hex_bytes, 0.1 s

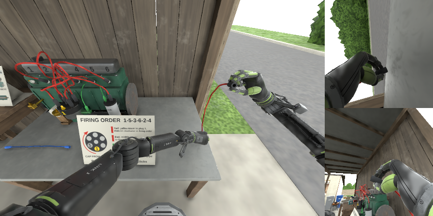R 263 201 359, -100 3 -9, -7 -90 44, 13, tips 15 31 124, 24 59 125, 7 61 125, -10 43 56, -22 42 51. L 256 628 413, 32 66 68, -93 7 37, 13, tips 16 -34 124, 23 -62 125, 6 -62 126, -10 -42 60, -22 -41 54. Base. Head 0 41. Camera 678, 0 66 75, 100 0 0

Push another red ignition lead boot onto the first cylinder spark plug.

80874C817868769771FFC80080080080080080080080080080080080080080080075B84A73C8507CA809FFF8067F28038028147F77FF80D8008017FA7ED800800800800800800800800
